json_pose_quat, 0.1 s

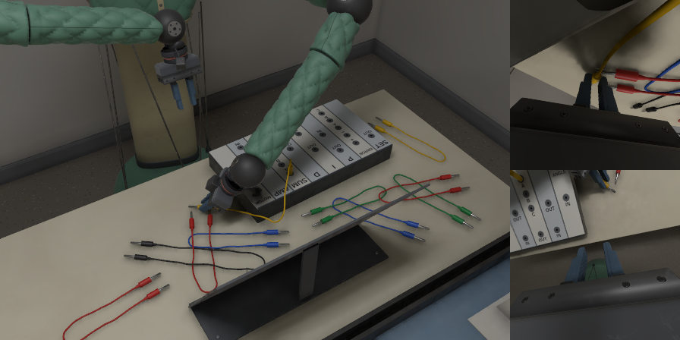R 566 74 1033, 30 10 -95, 33 -94 0, 29. L 756 84 822, -28 -53 -80, 92 -39 -7, 13. Camera 1775 8 1938, -70 15 -70, 21 98 0
{"right": {"position": [0.566, 0.074, 1.033], "rotation": [0.025, -0.973, -0.167, -0.157], "gripper": 0.029}, "left": {"position": [0.756, 0.084, 0.822], "rotation": [0.148, 0.786, 0.531, -0.281], "gripper": 0.013}}

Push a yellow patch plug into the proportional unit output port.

{"left": {"gripper": 0.000}}
